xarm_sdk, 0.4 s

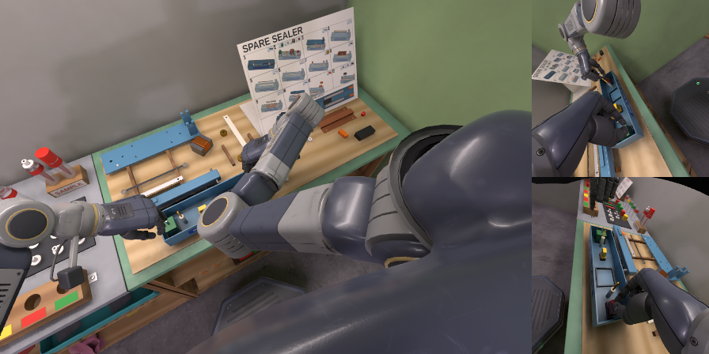R 408 -186 76, -18 12 -98, 54 84 0, 0, tips 16 40 123, 17 52 124, 6 44 73, -10 40 65, -21 39 59. L 362 101 136, 0 0 -100, -2 100 0, 0, tips 15 -38 124, 16 -56 126, 7 -43 74, -10 -40 66, -22 -39 60. Base. Head -30 60. Camera 91 -32 683, 43 -25 -87, -50 -87 0
right.set_servo_cartesian([408.4, -185.7, 76.3, 180.0, -12.2, 147.0])
right.set_gripper_position(0)
right.move_thumb(15.8, 39.8, 122.8)
right.move_index(17.3, 51.9, 123.8)
right.move_middle(6.1, 44.0, 73.0)
right.move_ring(-9.9, 40.2, 64.6)
right.move_little(-21.3, 39.4, 58.5)
left.set_servo_cartesian([362.3, 100.9, 135.8, -179.9, 0.1, -178.9])
left.set_gripper_position(0)
left.move_thumb(15.0, -38.4, 123.9)
left.move_index(16.0, -56.0, 125.8)
left.move_middle(6.6, -43.5, 74.0)
left.move_ring(-10.3, -40.0, 65.7)
left.move_little(-21.7, -38.7, 60.0)
base.move(0.0, 0.0, 0.0)
head.move(-30.0, 59.9)

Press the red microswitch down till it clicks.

right.set_servo_cartesian([406.2, -187.2, 57.7, 180.0, -12.2, 147.0])
right.move_thumb(15.3, 37.4, 123.6)
right.move_index(16.2, 56.0, 125.1)
right.move_middle(5.9, 43.9, 74.7)
right.move_ring(-10.1, 40.2, 66.4)
right.move_little(-21.5, 38.8, 58.9)
left.set_servo_cartesian([361.8, 101.1, 136.0, -179.9, 0.1, -178.9])
left.move_thumb(15.1, -38.3, 123.9)
left.move_index(16.5, -56.3, 125.8)
left.move_middle(6.5, -43.1, 73.6)
left.move_little(-21.4, -38.7, 60.1)
base.move(0.0, -0.2, 0.0)
